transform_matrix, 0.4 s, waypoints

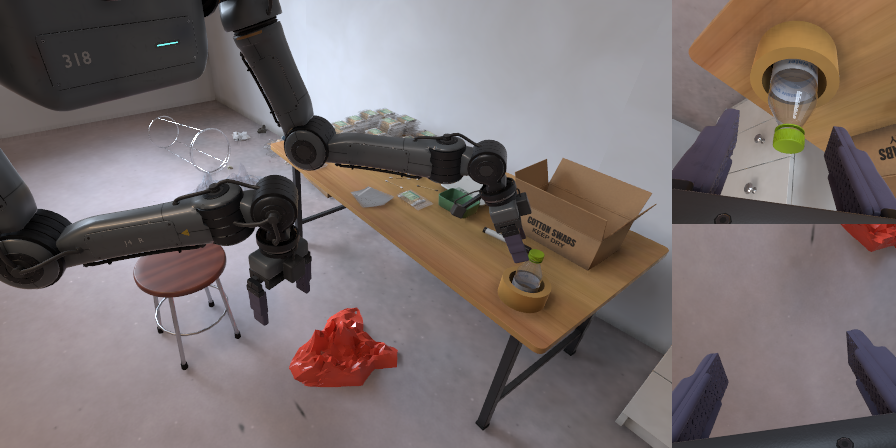R 314 60 607, 0 0 -100, 0 100 0, 94. L 583 496 618, 46 20 -87, -41 91 0, 68. Base. Camera 730 -292 1155, -52 63 -57, 76 65 2
right matrix: -1.000 0.000 0.000 0.314 0.000 1.000 0.000 0.060 0.000 0.000 -1.000 0.607; gripper: 0.094
left matrix: -0.791 -0.408 0.456 0.583 -0.354 0.913 0.202 0.496 -0.499 -0.002 -0.867 0.618; gripper: 0.068
base: 0.000 0.000 0.000

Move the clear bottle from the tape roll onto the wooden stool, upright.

right matrix: -1.000 0.000 0.000 0.315 0.000 1.000 0.000 0.061 0.000 0.000 -1.000 0.607
left matrix: -0.790 -0.408 0.458 0.619 -0.353 0.913 0.204 0.522 -0.502 0.000 -0.865 0.546; gripper: 0.063
